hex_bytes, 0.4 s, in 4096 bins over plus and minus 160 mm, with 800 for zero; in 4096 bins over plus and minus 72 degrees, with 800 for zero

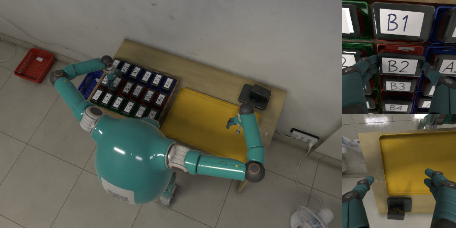R 276 1540 619, 1 100 -1, -92 1 40, 111, tips 0 -65 145, 12 63 147, -12 64 146. L -469 1682 1028, 1 100 -1, 41 0 91, 92, tips 0 58 146, 12 -51 146, -12 -52 146. Base. Camera 1753, -6 90 42, 100 6 0

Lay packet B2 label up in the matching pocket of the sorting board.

8008008008008008001E58008008008008008008008008008068048EA800800800637800800800800800800800800800800800800
